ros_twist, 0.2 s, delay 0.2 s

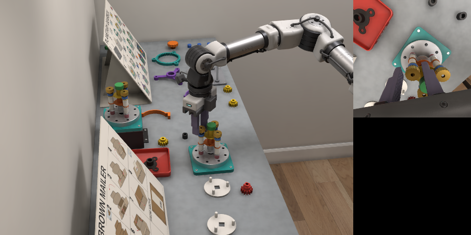R 707 -232 926, 0 0 -100, -68 -74 0, 34. Base. Camera 900 930 1740, -9 -83 -55, -99 12 -3

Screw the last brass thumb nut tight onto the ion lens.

twist: {linear: {x: 0.002, y: 0.007, z: 0.000}, angular: {x: 0.01, y: 0.00, z: 2.08}}
gripper: {position: 0.029}
cmd_vel: {linear: {x: 0.000, y: 0.000}, angular: {z: 0.00}}
